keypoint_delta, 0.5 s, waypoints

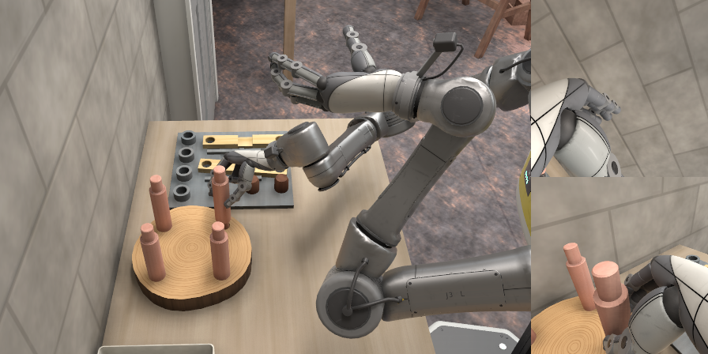R -98 880 863, -50 75 -43, -66 -1 75, 29, tips 15 27 134, 26 71 135, 7 73 135, -11 46 60. L 71 418 717, -44 -11 89, 88 -24 41, 104, tips 9 10 133, 25 -112 135, 6 -113 135, -11 -113 131. Camera 1024, 0 69 72, 100 0 0

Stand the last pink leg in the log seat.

R500510500491500512510500490t502536486i498483494m499481492r500499500 L499501500
